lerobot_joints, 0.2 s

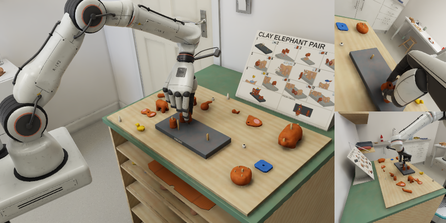R joints -6 41 79 -57 113 114, 599 -41 80, -2 -1 -100, -77 -64 2, 9, tips 22 44 176, 22 84 178, 9 64 89, -15 61 79, -31 60 72. Torso joints 486. Base. Camera 74 -935 730, 38 77 -52, 86 -50 -11
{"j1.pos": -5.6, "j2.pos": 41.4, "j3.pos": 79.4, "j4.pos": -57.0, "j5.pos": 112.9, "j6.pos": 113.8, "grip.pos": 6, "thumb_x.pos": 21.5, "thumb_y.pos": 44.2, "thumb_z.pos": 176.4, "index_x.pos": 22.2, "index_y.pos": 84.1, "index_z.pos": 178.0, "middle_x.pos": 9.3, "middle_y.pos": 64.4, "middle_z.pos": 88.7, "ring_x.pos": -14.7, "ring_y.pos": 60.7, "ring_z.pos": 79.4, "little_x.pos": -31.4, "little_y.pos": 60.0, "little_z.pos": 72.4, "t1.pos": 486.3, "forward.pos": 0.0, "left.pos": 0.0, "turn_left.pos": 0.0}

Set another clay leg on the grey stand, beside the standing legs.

{"j1.pos": -5.6, "j2.pos": 41.8, "j3.pos": 79.5, "j4.pos": -56.6, "j5.pos": 112.2, "j6.pos": 114.3, "grip.pos": 0, "thumb_x.pos": 24.0, "thumb_y.pos": 74.5, "thumb_z.pos": 166.2, "index_x.pos": 27.2, "index_y.pos": 54.9, "index_z.pos": 166.2, "middle_x.pos": 9.3, "middle_y.pos": 64.4, "middle_z.pos": 88.7, "ring_x.pos": -15.0, "ring_y.pos": 61.1, "ring_z.pos": 79.0, "little_x.pos": -30.8, "little_y.pos": 59.9, "little_z.pos": 72.4, "t1.pos": 486.3, "forward.pos": 0.0, "left.pos": 0.0, "turn_left.pos": 0.0}
